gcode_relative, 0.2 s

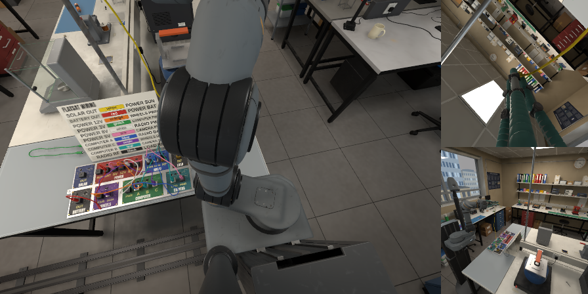R 436 326 1599, 39 92 -8, -4 -7 -100, 15. Base. Camera 3 159 1709, 46 -8 -89, -17 -98 0

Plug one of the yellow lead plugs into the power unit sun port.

G91 G1 X-3.4 Y35.1 Z-0.6 A0.5 B-0.3 C2.3 S9.8
